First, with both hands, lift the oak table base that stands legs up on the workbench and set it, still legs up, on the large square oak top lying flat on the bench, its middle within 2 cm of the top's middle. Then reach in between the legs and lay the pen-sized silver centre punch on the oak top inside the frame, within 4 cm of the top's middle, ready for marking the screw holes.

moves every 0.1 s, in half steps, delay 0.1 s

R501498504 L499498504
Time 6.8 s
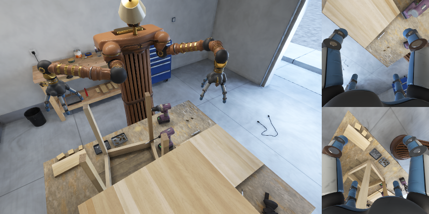C542 R332682466500600500586500552195t500390679i609500679m500609679r391500679e433628471 L594680487500600500414500449196t500610679i610500679m500390679r390500679e601630590

R501496504 L501496504
R499488504e506494501 L501486504e496492490
R498476502e506480499 L499476504e496480490
R498464502e506470499 L499464504e498470490
R499456504e506462501 L499456504e496462490
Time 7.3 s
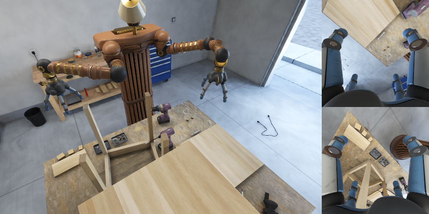C542 R332679466500600500586500552195t500390679i609500679m500609679r391500679e433625471 L594677487500600500414500449196t500610679i610500679m500390679r390500679e601627590

R501448504e507458503 L501448504e494458489
R501448504e506460501 L501448504e494460489
R501454504e506464501 L498456502e496462488
R500458502e506464499 L498460502e496464490
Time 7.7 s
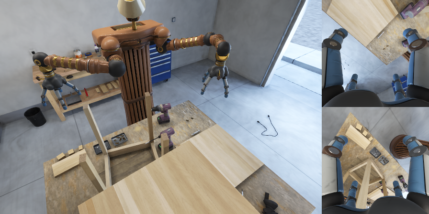C542 R332669466500600500586500552195t500390679i609500679m500609679r391500679e433616471 L594667487500600500414500449196t500610679i610500679m500390679r390500679e601618590

R500458502e506464499 L501458504e496462490
R498458502e506462501 L501456504e496462490
R499460504e506464501 L499460504e496466490
R499458504e506466501 L499460504e496466490
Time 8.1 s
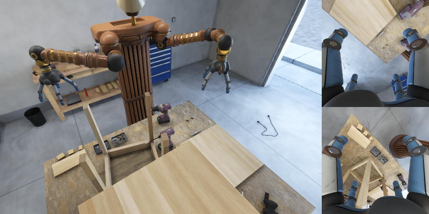C542 R332660466500600500586500552195t500390679i609500679m500609679r391500679e433607471 L594658487500600500414500449196t500610679i610500679m500390679r390500679e601608590

R501460504e506468499 L501460504e496466490
R501460504e506466499 L501460504e496464490
R501460504e506464501 L499460504e496464490
R499460504e506466501 L499460504e496466490
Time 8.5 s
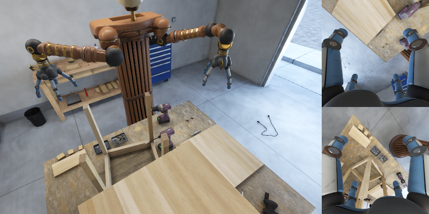C542 R332651466500600500586500552195t500390679i609500679m500609679r391500679e433598471 L594649487500600500414500449196t500610679i610500679m500390679r390500679e601600590

R499460504e506468499 L501460504e496468490
R499460504e506466499 L501460504e496466490
R500460502e506464501 L499460504e496464490
R500460502e506466501 L499460504e496466490
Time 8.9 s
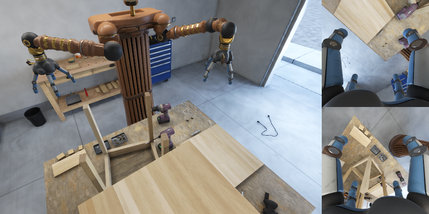C542 R332642466500600500586500552195t500390679i609500679m500609679r391500679e433590471 L594641487500600500414500449196t500610679i610500679m500390679r390500679e601591590

R501462504e506468499 L499462504e496468490
R499470504e508472499 L501472504e498470490
R499482504e508482499 L501482504e498482490
Le498496490
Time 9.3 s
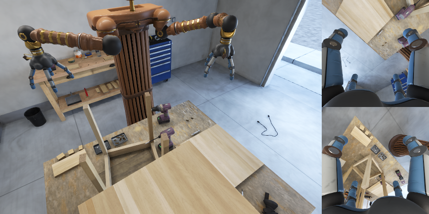C542 R332634466500600500586500552195t500390679i609500679m500609679r391500679e433580471 L594633487500600500414500449196t500610679i610500679m500390679r390500679e601582590

hold
hold
hold
hold
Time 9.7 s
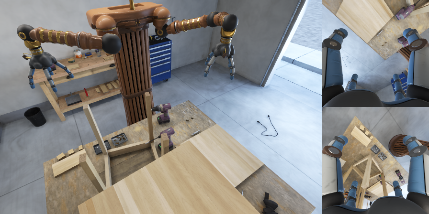C542 R332634466500600500586500552195t500390679i609500679m500609679r391500679e433580471 L594633487500600500414500449196t500610679i610500679m500390679r390500679e601582590

R508500501496500499500t500504500i496500500m500496500r504500500 L484504488495504497500t500496500i496500500m500504500r504500500
R516502497493502497500t500509500i491500500m500491500r509500500 L467510471493508493500t500490500i490500500m500510500r510500500
R523504494491504495500t500511500i489500500m500489500r511500500 L452516455490512489500t500488500i488500500m500512500r512500500
R529506489487504494500t500510500i489500500m500489500r511500500 L444520444488516486500t500490500i489500500m500511500r511500500
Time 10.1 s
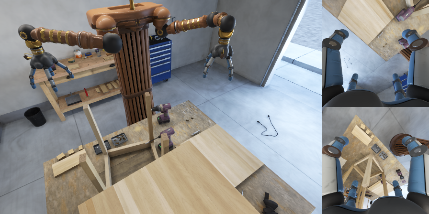C542 R334635465501600498586500551190t500395679i605500679m500605679r395500679e434580472 L591634484502600498413501451190t500605679i605500679m500395679r395500679e600582588

R532508487485504494500t500507500i489500500m500489500r511500500 L437524437485518484500t500494500i489500500m500511500r511500500
R535510488485504494500t500505500i489500500m500489500r511500500 L431524434483520484500t500495500i489500500m500511500r511500500
R535510488485504492500t500505500i489500500m500489500r511500500 L430524432483520484500t500495500i489500500m500511500r511500500
R535508488485504492500t500506500i489500500m500489500r511500500 L432526432483520482500t500493500i489500500m500511500r511500500
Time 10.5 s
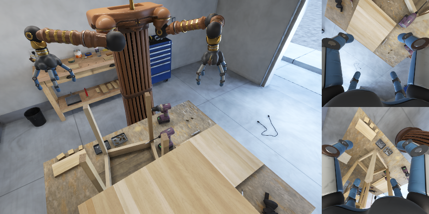C542 R341637461505599487588502548164t500406679i590500679m500590679r410500679e440578474 L578639469513598487408507462164t500594679i590500679m500410679r410500679e596583579

R535508488485504492500t500508500i489500500m500489500r511500500 L432526432481520483500t500492500i489500500m500511500r511500500
R537510488485504492500t500508500i489500500m500489500r511500500 L430526432481520485500t500492500i489500500m500512500r511500500
R537510488485504492500t500509500i489500500m500489500r511500500 L430524432481520485500t500492500i488500500m500512500r512500500
R537508488485504494500t500509500i490500500m500490500r510500500e533504515 L431526434481520483500t500491500i488500500m500512500r512500500
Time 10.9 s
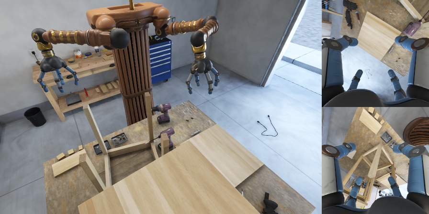C542 R349639457510597476589502545142t500415679i577500679m500577679r423500679e445576477 L563645453522594473404515475141t500584679i577500679m500423679r423500679e589585568

R537506488485504494500t500509500i495500500m500495500r505500500e533506515 L429526435481520483500t500491500i488500500m500512500r512500500
R537506490485504492500t500509500i497500500m500497500r503500500 L429524437481518485500t500491500i488500500m500512500r512500500
R539506490487504492500t500509500 L429524437481518485500t500491500i495500500m500505500r505500500
R539506490487506494500t500505499i487500498m500487498r513500498 L427524437481518485500t500489500i495500500m500505500r505500500
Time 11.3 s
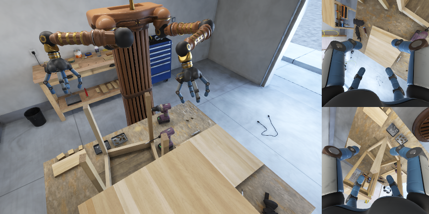C542 R357642453513593465591503542122t500427679i569500679m500569679r431500679e450575480 L548651437528587459404525486116t500573679i562500679m500438679r438500679e580588558

R539504490487506494500t500501500i499500500m500499500r501500500 L425524439481516483500t500488500i496500500m500504500r504500500
R539502490487504492500t500501500i502500500m500502500r498500500 L426524441481516483500t500497500i498500500m500502500r502500500
R539504490485504492500 L424524441481516485500t500492498i485500497m500515497r515500497
R537504490485504494500 L424524441481516485500t500497500i498500500m500501500r502500500
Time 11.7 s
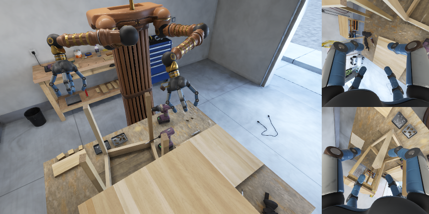C542 R365643450516588455592502538114t500431679i565500679m500565679r435500679e456574484 L532656421533577445407536495098t500561679i557500679m500443679r443500679e568591547

R539504490487504494500 L424526441481516483500t500494499i493500499m500506499r507500499
R539506490487504494500 L426526441479516481500t500498501i506500501m500494501r494500501
R539510490485506494500 L428526441479518481500t500499500e434550458
R539514490485506492500 L432526442479518481500e435548464
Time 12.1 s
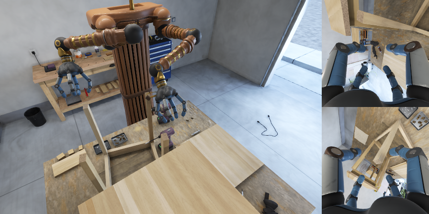C542 R373644446519582446594502535115t500432679i567500679m500567679r433500679e463574489 L515662407534565432412547500088t500556678i551500678m500448678r449500678e554597537

R535518490485504492500 L443526446479516483500i502500500e441544471
R527522490487504494500 L452520453479516485500
R519524493489504496500 L468518463484514486500
R515524495489504496500 L483514472486512486500
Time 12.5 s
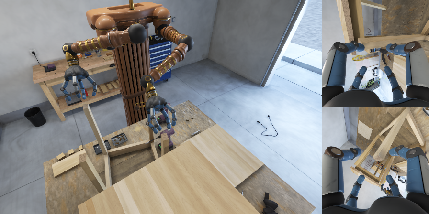C542 R381649442520575437595500531115t500433679i567500679m500567679r433500679e467575492 L502667393533550420418558503092t500556679i556500679m500444679r444500679e542605530

R510522498491502497500 L495510481488510490500
R506518499493502497500 L502508489491508493500
R504510501 L506502497
L502500502498502498500
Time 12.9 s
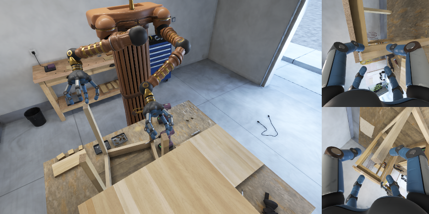C542 R383654440521570432596500529115t500433679i567500679m500567679r433500679e468577491 L499669387530541414424564504092t500556679i556500679m500444679r444500679e538609529

hold
hold
hold
hold
R501496506 L503496506
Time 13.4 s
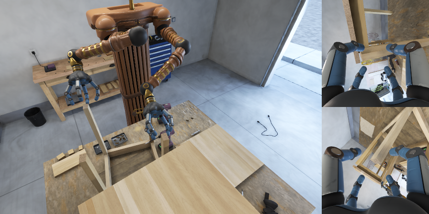C542 R383654440521570431596499529115t500433679i567500679m500567679r433500679e468578491 L499670387530540413424565504092t500556679i556500679m500444679r444500679e538610529

R501496508 L503494508
L503494508
hold
hold
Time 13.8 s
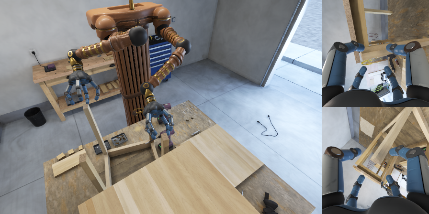C542 R383654441521570431596499529115t500433679i567500679m500567679r433500679e468577491 L500669388530540413424565504092t500556679i556500679m500444679r444500679e539609529

hold
R502522498t500505500i496500500m500496500r504500500 L506508487t500496500i496500500m500504500r504500500
R505546491i495500500m500495500r505500500 L513518469i495500500m500505500r505500500
R504560487t500505500i495500500m500495500r505500500 L514522463t500496500
R504564487t500505500i495500500m500495500r505500500 L512520464t500496500i496500500m500505500r505500500
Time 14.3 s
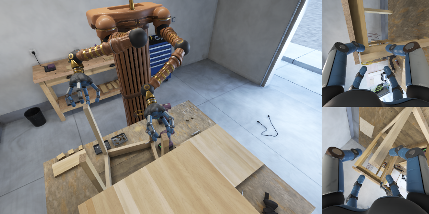C542 R384659439521570431596499529109t500436679i565500679m500565679r435500679e468581490 L501671384530540413424565504086t500553679i553500679m500447679r447500679e536612528

R502556489t500505500i495500500m500495500r505500500 L510516472t500496500i496500500m500505500r505500500
R503544493t500505500i495500500m500495500r505500500 L508510485t500496500i496500500m500505500r505500500
R504530499t500506500i495500500m500495500r505500500 L507502495t500496500i496500500m500505500r505500500
R503518504t500506500i495500500m500495500r505500500 L504500499t500496500i496500500m500505500r505500500
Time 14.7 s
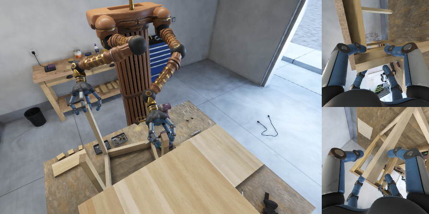C542 R384672435521570431596499529097t500442679i559500679m500559679r441500679e467589486 L503675376530540413424565504076t500548679i548500679m500453679r453500679e530617526

R501506504t500506500i495500500m500495500r505500500 Lt500496500i496500500m500505500r505500500
R501500504t500506500i495500500m500495500r505500500 Lt500496500i496500500m500505500r505500500
Rt500506500i495500500m500495500r505500500 Lt500496500i496500500m500505500r505500500
Rt500506500i495500500m500495500r505500500 Lt500496500i496500500m500505500r505500500
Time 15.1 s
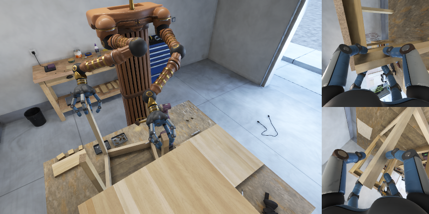C542 R385675435521569431596499529084t500450679i553500679m500553679r447500679e467591486 L504676376530540413424565504065t500543679i544500679m500458679r458500679e529617526

Rt500506500i495500500m500495500r505500500 Lt500496500i496500500m500505500r505500500
Rt500506500i495500500m500495500r505500500 Lt500496500i496500500m500505500r505500500
Rt500506500i495500500m500495500r501500500 Lt500496500i496500500m500505500r505500500
Rt500505500i495500500m500495500 Lt500496500i496500500m500505500r505500500
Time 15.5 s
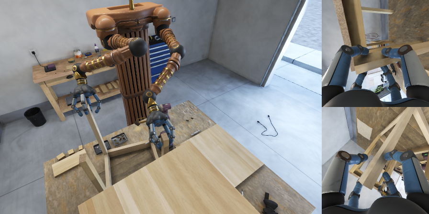C542 R384675435521570431596499529070t500457679i547500679m500547679r452500679e467591486 L503676375530540413424565504054t500538679i539500679m500464679r464500679e529617526

Rt500505500i495500500m500495500r499500500 Lt500496500i496500500m500505500r505500500
Rt500505500i495500500m500495500 Lt500496500i496500500m500505500r505500500
Rt500505500i500500499m500495500 Lt500501500i501500500m500505500r501500500
Rt500505500m500495500 Lt500489495i485500493m500516492r516501492
